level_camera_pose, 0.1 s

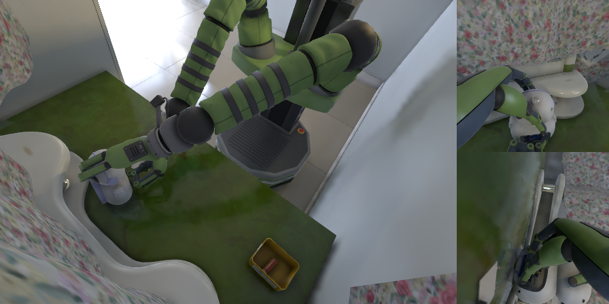R -219 601 293, -80 42 -42, 44 -7 -90, 13, tips 15 10 146, 21 40 137, 6 34 81. L -233 506 295, -56 80 21, 66 29 69, 74, tips 15 -7 147, 25 -93 143, 7 -98 143. Camera 644, 9 82 56, 99 -11 0
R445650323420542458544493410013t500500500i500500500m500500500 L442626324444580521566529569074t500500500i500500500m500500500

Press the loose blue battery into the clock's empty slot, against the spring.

R445650321418543461540492409000t500514501i500500501 L442633326448582524568524569059t502462500i496539494m499525497
